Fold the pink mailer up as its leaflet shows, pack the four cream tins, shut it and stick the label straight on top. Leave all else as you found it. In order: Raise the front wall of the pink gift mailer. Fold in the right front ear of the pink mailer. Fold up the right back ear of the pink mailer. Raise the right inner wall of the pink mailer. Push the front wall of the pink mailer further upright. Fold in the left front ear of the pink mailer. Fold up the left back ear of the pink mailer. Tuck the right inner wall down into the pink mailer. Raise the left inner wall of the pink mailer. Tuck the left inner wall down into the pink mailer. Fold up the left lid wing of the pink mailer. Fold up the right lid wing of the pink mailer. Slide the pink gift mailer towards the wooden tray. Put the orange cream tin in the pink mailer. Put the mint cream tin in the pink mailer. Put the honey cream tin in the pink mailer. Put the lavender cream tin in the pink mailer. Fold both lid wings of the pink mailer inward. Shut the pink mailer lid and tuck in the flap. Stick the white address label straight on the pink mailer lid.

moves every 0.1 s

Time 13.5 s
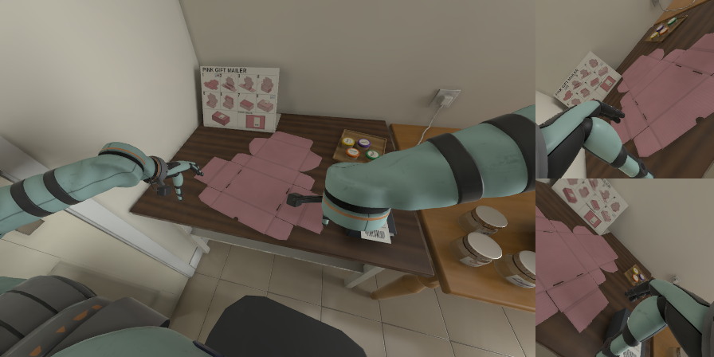C549 R531590313500600500535500594081t513490603i518589604m503590605e586509276 L436602340500600500465500406080t513510603i518411604m503410605e370555271 E521541

R501499499 L500498499
Rm500499500
Ri498500500m500484499
Ri496500500m500463488
R500498498i496500500m501452468
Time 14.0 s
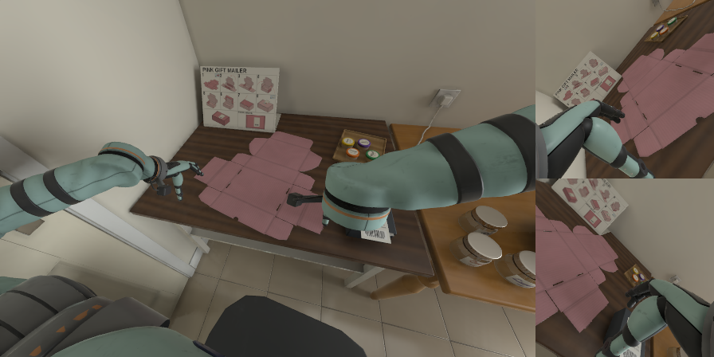C549 R531590313500600500535500594074t513490603i515589604m503564600e586509276 L436602340500600500465500406080t513510603i518411604m503410605e370555271 E521541

Ri497500500m502462463
Rm502482471
hold
Rm500498494
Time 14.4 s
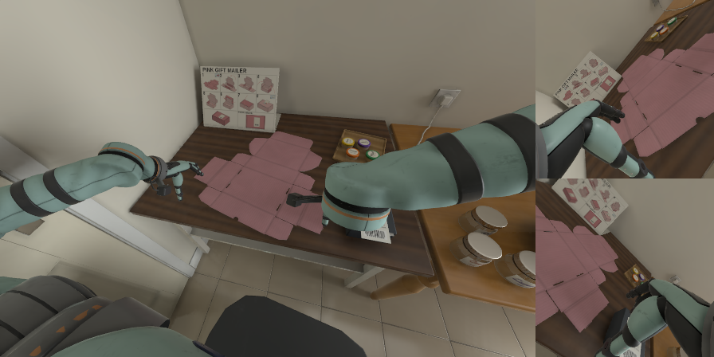C549 R531590313500600500535500594061t513490603i513589604m505537566e586509276 L436602340500600500465500406080t513510603i518411604m503410605e370555271 E521541

Rm500500496
R500500499500500501500
R497503497498501503500
R493507494495502507500e501507503
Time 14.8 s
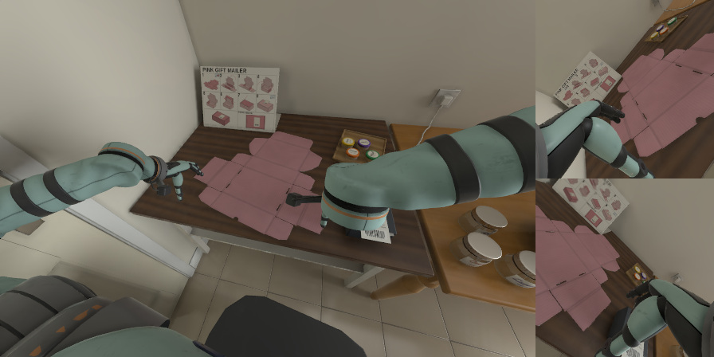C549 R529591312497600497536504593061t513489603i513589604m505537563e586510277 L436602340500600500465500406080t513510603i518411604m503410605e370555271 E521541

R487512491492504513500e504509503
R481516487489507518500e505515505
R475519483486510523500e506519506
R468518481482513528500e507521507 L501498498
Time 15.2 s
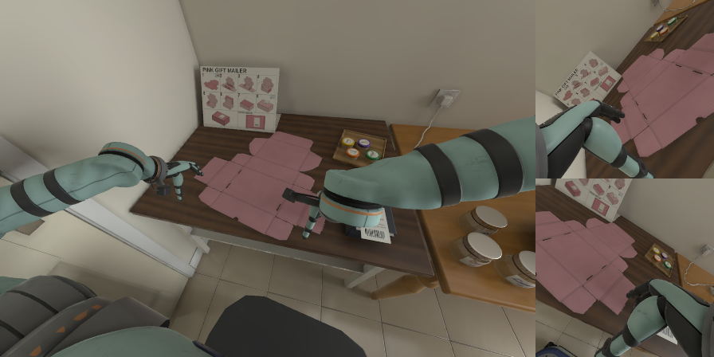C549 R519599306466592481542533585061t513489603i513589604m505537563e588516279 L436602340500600500465500406080t513510603i518411604m503410605e370555271 E521541

R462514480478517533500e509527506
R457508480474522538500e511531505
R454500484470527541500e512534504
R454491492467532543500e511538503
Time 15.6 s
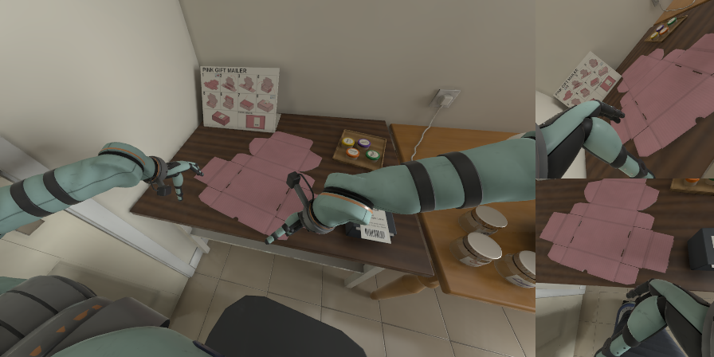C549 R497600299415547474532583545061t513489603i513589604m505537563e591528281 L436602340500600500465500406080t513510603i518411604m503410605e370555271 E521541

R458482503463538545500e512542501
R465474515458541548500e512545498
R473466525453543551500e510549496
R483458533447545554500e507553494
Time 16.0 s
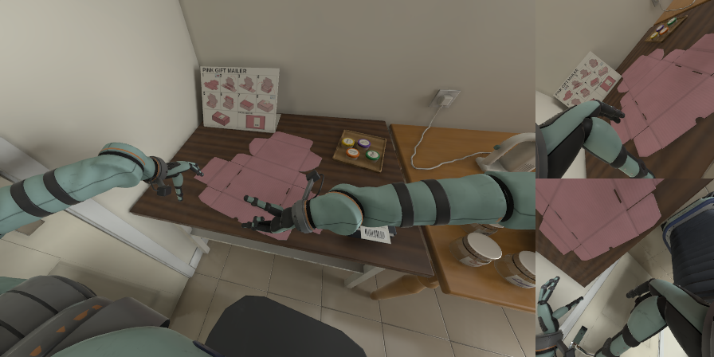C549 R482586309408476529469592478061t513489603i513589604m505537563e595546281 L436602340500600500465500406080t513510603i518411604m503410605e370555271 E521541

R497458538441544557500e505559491
R514466544439543558500e502561486
R531483545439541558500e499560482
R544505541440541556500e497558479
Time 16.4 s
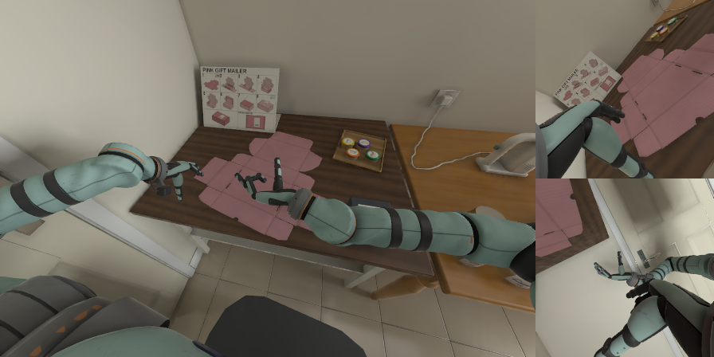C549 R493575331475486596403500475061t513489603i513589604m505537563e597570276 L436602340500600500465500406080t513510603i518411604m503410605e370555271 E521541

R551526532442540553500e495555477
R553542519446539548500e494549474
R550551504450537542500e492544473
R543554491454535536500e491540473
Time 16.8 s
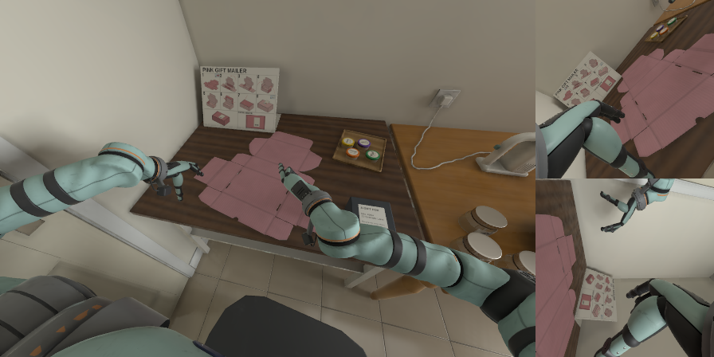C549 R516597337513561578432448552061t513489603i513589604m505537563e595590265 L436602340500600500465500406080t513510603i518411604m503410605e370555271 E521541

R536552481459532531500e490535474
R529547475464529525500e490529475
R523540472468525520500e490524478
R518532473473520515500e492520481
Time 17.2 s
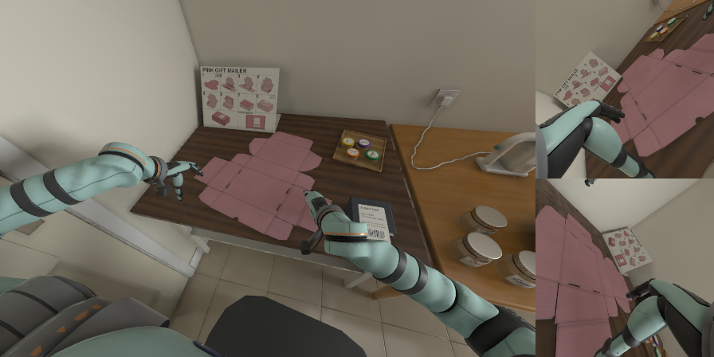C549 R527618325507595531478471593061t513489603i513589604m505537563e591603254 L436602340500600500465500406080t513510603i518411604m503410605e370555271 E521541

R513525475479516511500e493516484
R509518480484512508500e494511488
R506510486490508505500e495507492
R503505492495504502500e497503496
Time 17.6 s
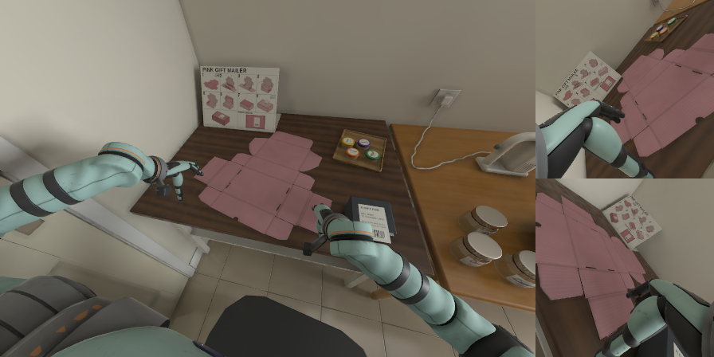C549 R530626317500600510495490599061t513489603i513589604m505537563e589609248 L436602340500600500465500406080t513510603i518411604m503410605e370555271 E521541

hold
hold
R501498499500500500500
hold
L505499500500502500500
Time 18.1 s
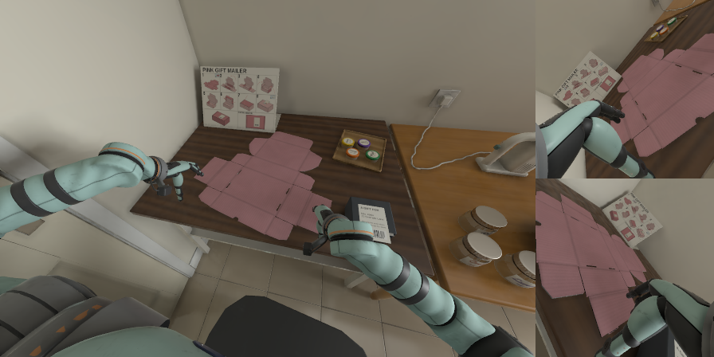C549 R531626317500600509496491600061t513489603i513589604m505537563e589609248 L436602340500600500464500407080t513510603i518411604m503410605e370555272 E521541

L519501504499508501500
L532503508499514501500
L537505509499517502500e515482541
Re500500501 L537505510499518502500e517502538
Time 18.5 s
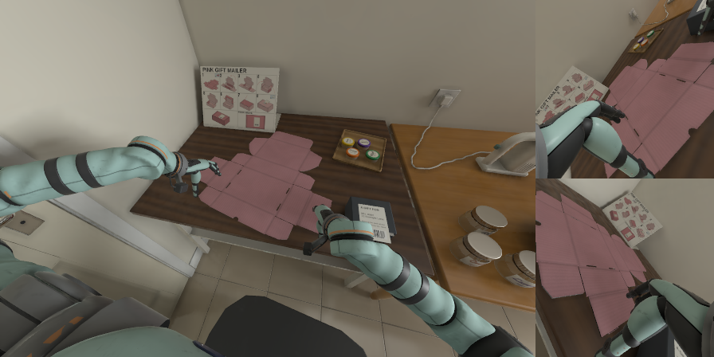C549 R530626317500600509496491600061t513489603i513589604m505537563e589609248 L449605344497600498446497416080t513510603i518411604m503410605e374548285 E521541

L538504510499518501500e517526534
L540503509499518501500
L540504509499519502500
L541505509499519502500
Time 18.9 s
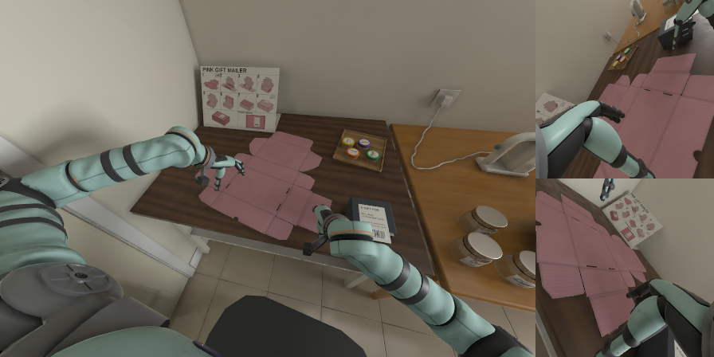C549 R530626317500600509496491600061t513489603i513589604m505537563e589609248 L466608348493600497425493435080t513510603i518411604m503410605e384561300 E521541

L541505509499518501500
L541505510499518502500
L542505510500518502500
L542505509500518501500
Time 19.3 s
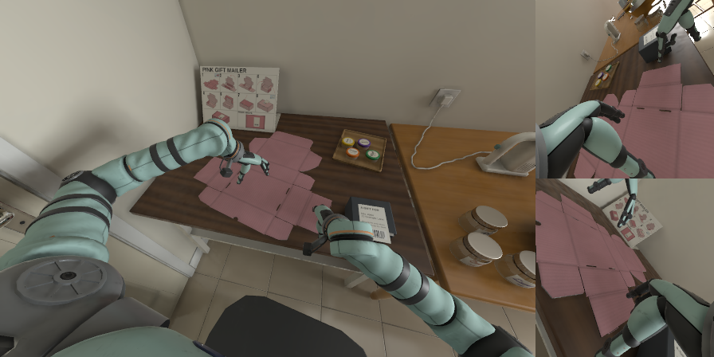C549 R530626317500600509496491600061t513489603i513589604m505537563e589609248 L484611353489599498410489458080t513510603i518411604m503410605e399571313 E521541

L542506509499517502500
L543506510499517502500
L544506510500518502500
L543506510500518502500
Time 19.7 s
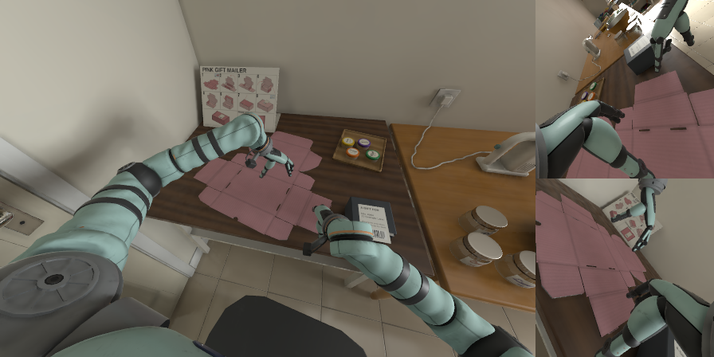C549 R530626317500600509496491600061t513489603i513589604m505537563e588609248 L503614358485599499402485485080t513510603i518411604m503410605e420576323 E521541

L543505510499517502500
L541505510499516501500
L533504508500514501500
L523502505500509501500
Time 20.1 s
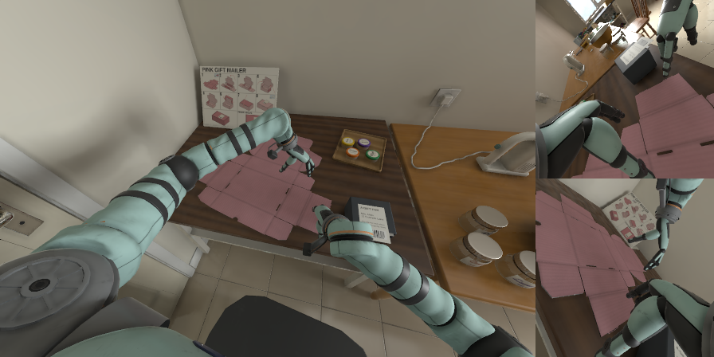C549 R530626316500600509496491600061t513489603i513589604m505537563e588609248 L519617362482598501402482508080t513510603i518411604m503410605e441576327 E521541

L510500502501504500500
hold
hold
hold
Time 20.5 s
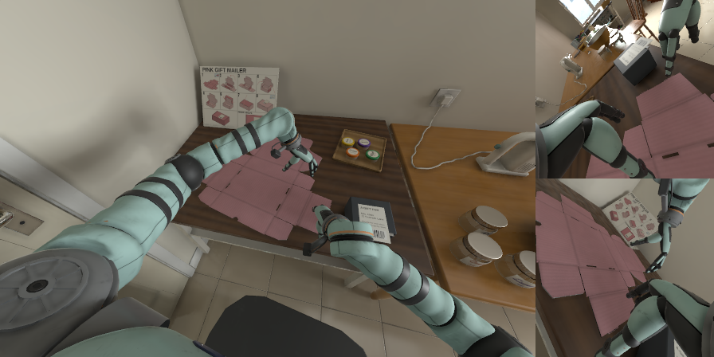C549 R530626316500600509496491600061t513489603i513589604m505537563e588609248 L520617363483598502402483510080t513510603i518411604m503410605e445576328 E521541

R500499499
hold
L500497498
hold
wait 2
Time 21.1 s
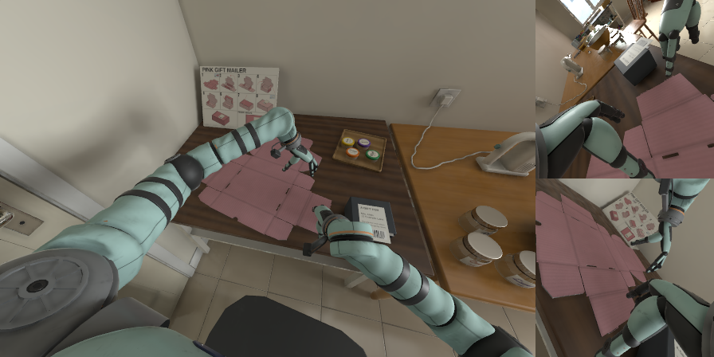C549 R530626316500600509496491600061t513489603i513589604m505537563e588609248 L520617363483598502402483510080t513510603i518411604m503410605e444576328 E521541

B499505500
B497516501
B494530502
L494498500 B492542503
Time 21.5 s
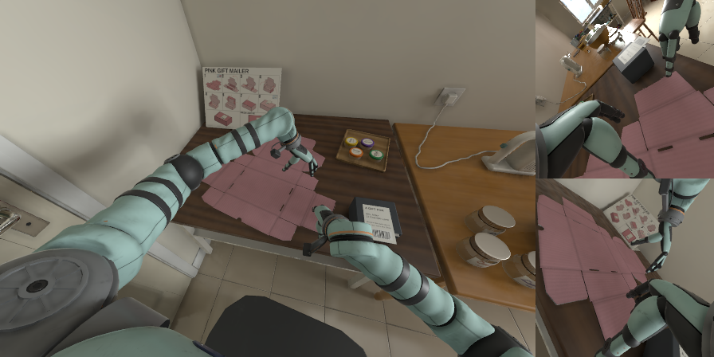C549 R529626317499600509496491600061t513489603i513589604m505537563e585609248 L519617363482598502402482510080t513510603i518411604m503410605e441576328 E521541

B490551503
B489557503
B489558504
B490555504
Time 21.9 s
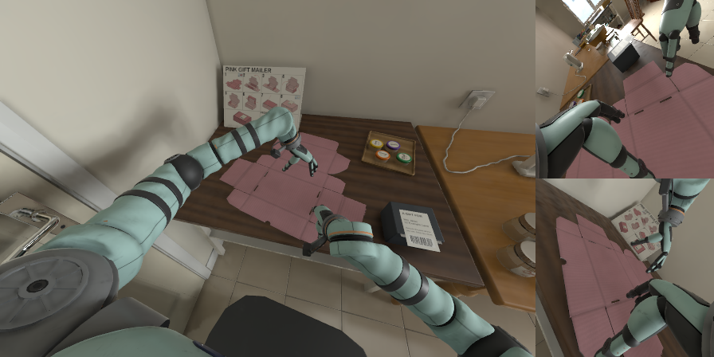C549 R530626316500600509496491600061t513489603i513589604m505537563e589609247 L521617363483599502402483510080t513510603i518411604m503410605e445576327 E521541

B491549503
B493540502
B495528502
B497513501
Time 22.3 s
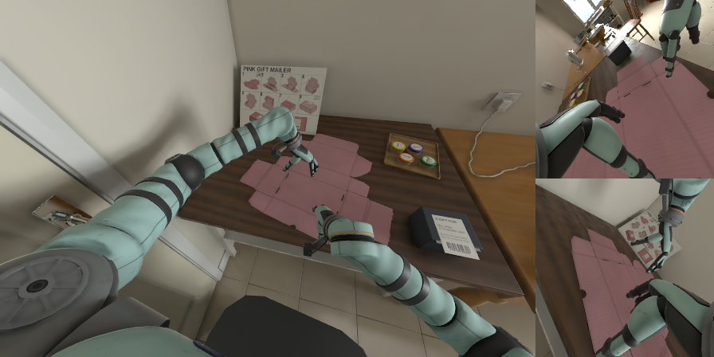C549 R531626316500600509496491600061t513489603i513589604m505537563e591609247 L522617363483599502402483510080t513510603i518411604m503410605e447576327 E521541

hold
hold
hold
hold
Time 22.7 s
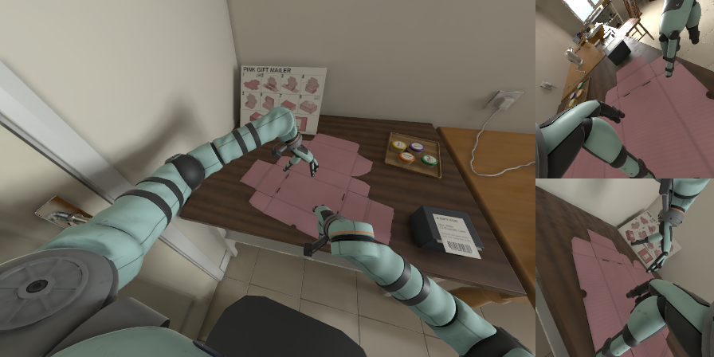C549 R530626317499600509496491600061t513489603i513589604m505537563e587609248 L520617363482598502402482510080t513510603i518411604m503410605e443576328 E521541

hold
hold
hold
hold
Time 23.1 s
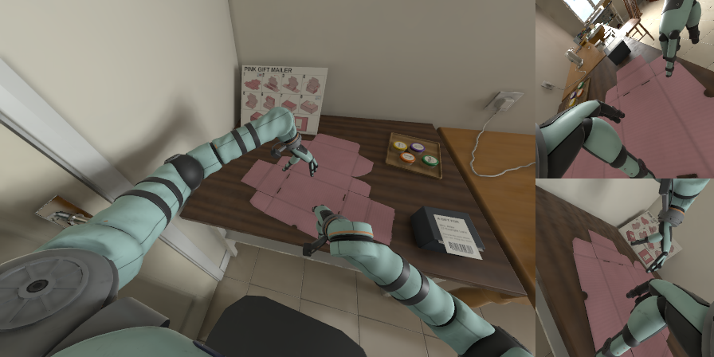C549 R530626316500600509496491600061t513489603i513589604m505537563e589609247 L520617363483599502402483510080t513510603i518411604m503410605e445576328 E521541

E496500
E476501
E445503
E415505
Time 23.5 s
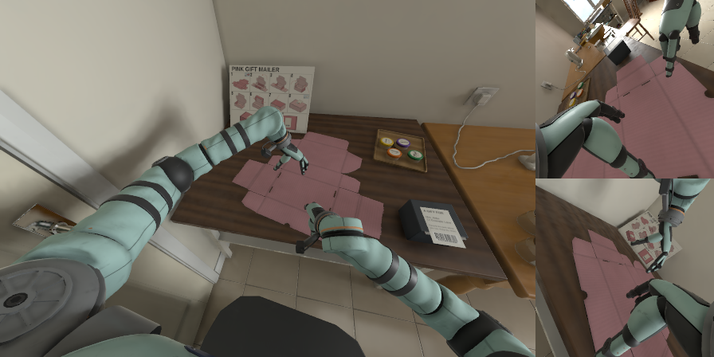C550 R523626319499600509487491599061t513489603i513589604m505537563e587609255 L509617364483598501402483501080t513510603i518411604m503410605e436576322 E516542

E399506
E403506
E428505
hold
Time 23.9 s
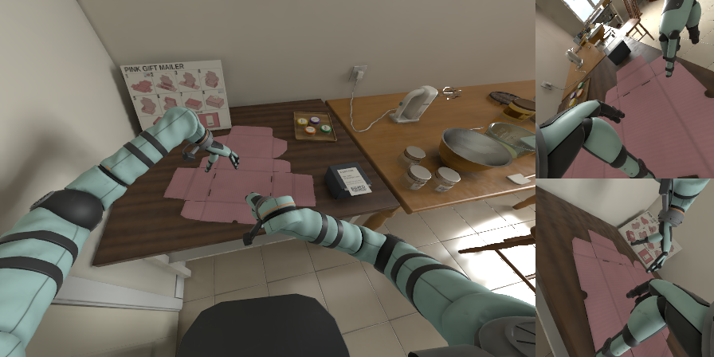C551 R488626321495600508449491586061t513489603i513589604m505537563e572608288 L458616358484598494409483462080t513510603i518411604m503410605e407575291 E492543

hold
hold
hold
hold
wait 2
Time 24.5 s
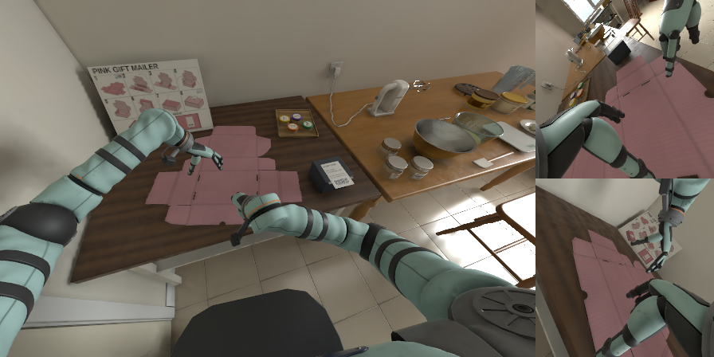C552 R483626321495600507444491583061t513489603i513589604m505537563e569608292 L451616355484598493411483457080t513510603i518411604m503410605e404575285 E489543

R497505500502501501500t500505501i499495501 L496507503502506503500
R494512502504503503500t500509500i499490499 L492516507504512506500
R493514502505503504500t500511496i500488495 L492520508504513506500
R493514502506503503500t500513489i500487487 L495519507503512505500
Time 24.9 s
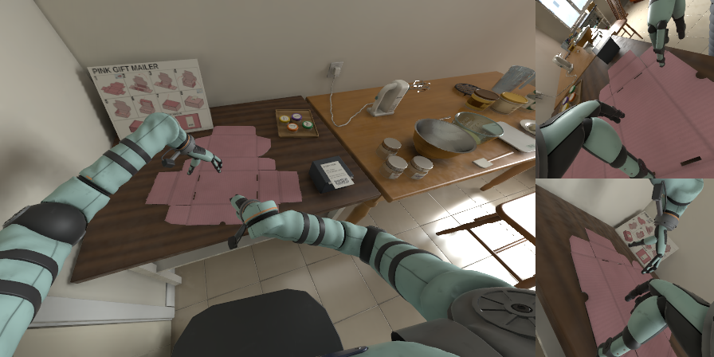C552 R481630322492599512448485584047t513498604i513579604m505537563e569610291 L448623358478597499407479469080t513510603i518411604m503410605e408577287 E489543

R493515502506503503500t500512487i500490488 L497518505503509504500
R493514501505503503500t500510494i500496498 L499518504502505502500
R496508500t500513498i501489497m500500498 L502518503501502501500
R499501499501500501500t500502497i500499498m500500499 L505517503
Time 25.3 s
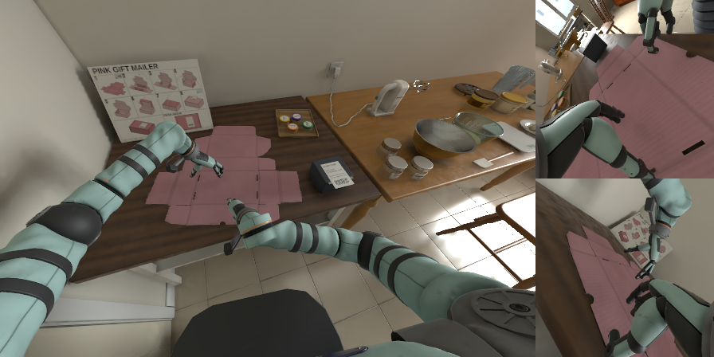C552 R478636323489598519451478585029t513511594i513568595m505537562e568612288 L447631361474597504406476477080t513510603i518411604m503410605e412580288 E489543

Rt500507498i501492497m500500499 L506516502
Rt500495498i500504499m500500501 L506514501
Rt500497499i500503499 L504512500
L501510499
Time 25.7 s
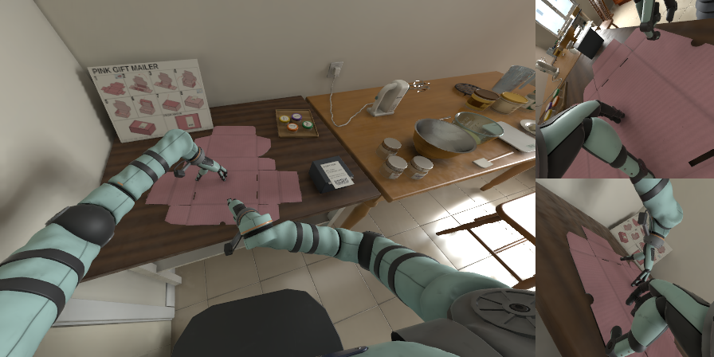C552 R478636323489597520451477584026t513512592i513566592m505537562e568612288 L449638362475597505406476477080t513510603i518411604m504412605e416582289 E489543

R500499500 L499511498
L498513499m500497501
L498513499m500496501
Lm500495501
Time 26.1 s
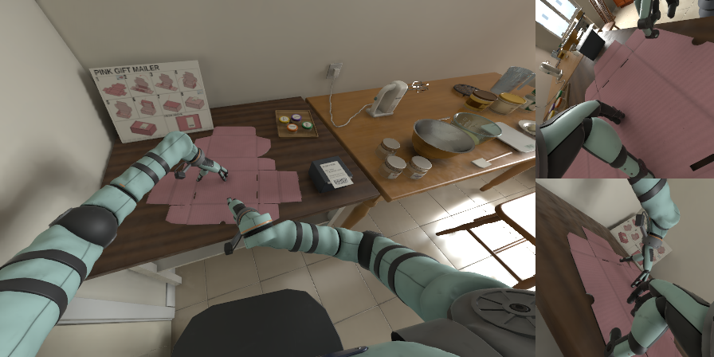C551 R478636324489597520451477584029t513511591i513568591m505537563e568612290 L450639364478597506405480476080t513510603i517412604m503414604e417583290 E489543

Lm501494502
Lm501493502
L498512499i500498499m501492501
Lm501491501
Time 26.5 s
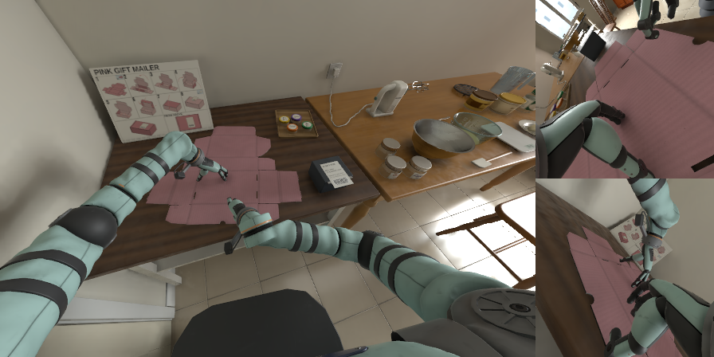C551 R478636324489597520451477584029t513511591i513568591m505537563e568611290 L450638364478597507405481477080t513511603i518412604m504415605e417583290 E489543

R500499502 Lm500490501
R500498502 Lm500489501
Lm500488501
Lm500487500
Lm500486500
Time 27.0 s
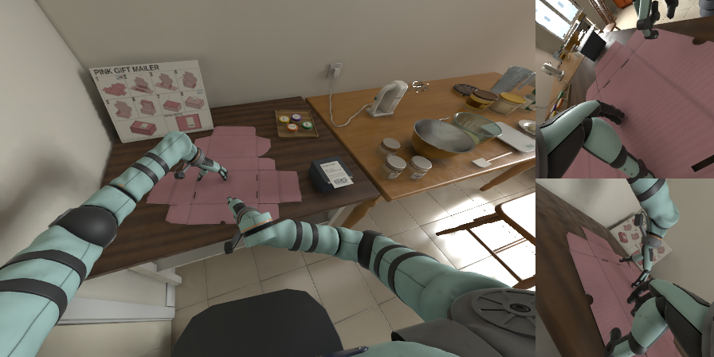C551 R478636324489597520451477584029t513511591i513568591m505537563e568611290 L450638364478597507405481476080t513511603i518410604m504414605e417583290 E489543

Li500501500m500485499
R501505501 Lm500485499
R502516499e504501498 L498512499m500484499
R503520499500501500500e505501497 L498511500m500484498
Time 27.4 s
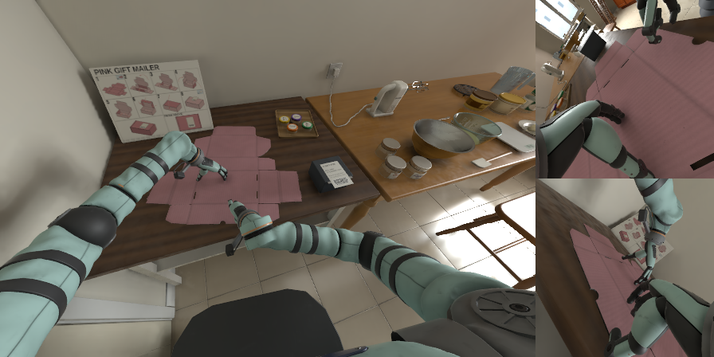C551 R478640324489597520451477584029t513511591i513568591m505537563e569612290 L450638364478597507405481476080t513511603i518411604m504413606e417583290 E489543

R503516500e504501497 Lm499483498
R502510502 L499511499
R501504504499500500500 Lm498483498
R501503506t499499500 Lm498483497
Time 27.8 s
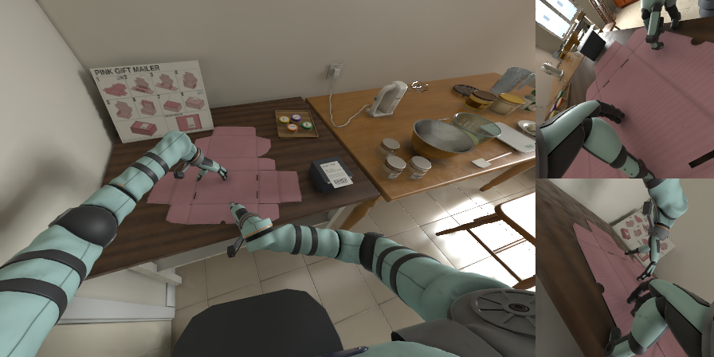C551 R479643325489598519452478585029t514511591i513568591m505537563e569612290 L449638364478597507405480476080t513511603i518411604m504412606e417583290 E489543

R501503508
R501503508 Lm499483496
R501503507 Lm498482496
R501499505503500501500
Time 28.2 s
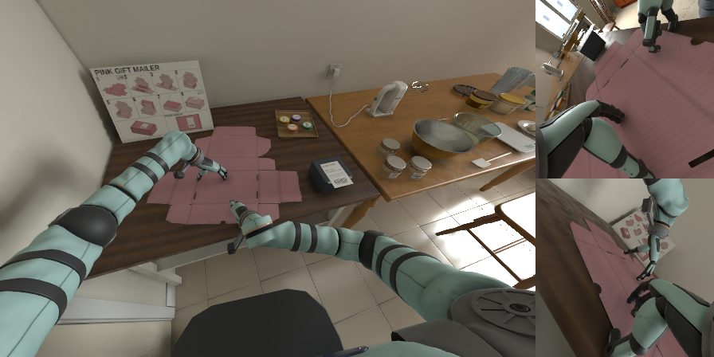C551 R479643326489598519452478585030t514510591i513568591m505537563e569611291 L449638364478597507405480476080t513511603i518411604m504412606e417583290 E489543

R502491504506500503500
R502483504508500505500 Lm498482496
R501478505511500507500t498502499 Lm499484496
R501477508512500507500e508496504
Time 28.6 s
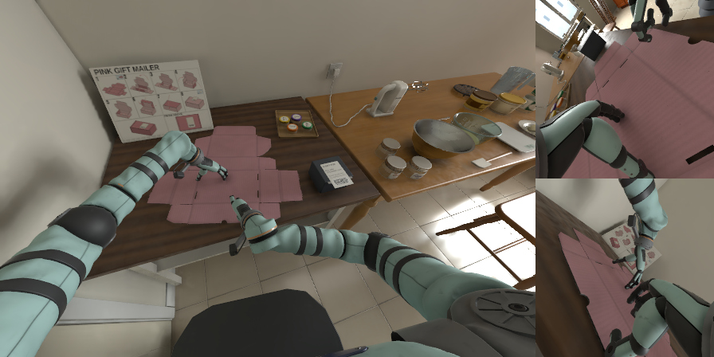C551 R479636328482593533455463581029t512510591i513568591m505537563e572611289 L449638364478597507405480476080t513511603i518411604m503408605e417583290 E489543

R501477512512500507500t501500500
R501478517510500506500t501500500 Lm500487497
R501480522507500504500 Lm500489498
R500485526502500501500
